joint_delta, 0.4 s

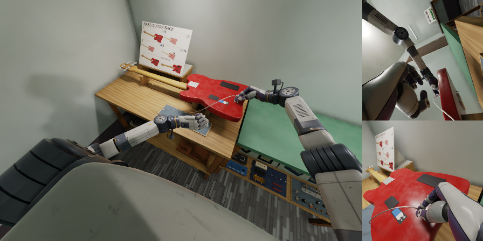R joints 66 13 -55 33 111 -56 -10, 727 -31 963, -30 73 -62, 93 38 0, 0, tips 15 39 126, 17 50 125, 7 45 63, -10 43 56, -22 42 51. L joints 5 39 -28 106 -42 29 4, 521 94 951, 91 -41 -8, 38 89 -26, 5, tips 17 -32 106, 18 -61 108, 7 -44 74, -10 -40 66, -22 -39 59. Torso joints 738. Base. Head 26 53. Camera 115 32 1441, 54 26 -80, 44 -90 0

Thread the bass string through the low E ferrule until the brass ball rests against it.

R500497499494498502495500t501516495i502487495m500500500r499500500l500500500 L501500500498500501501501t500501501i500501500m500500500r500500500l500500500 B500500500 E499500
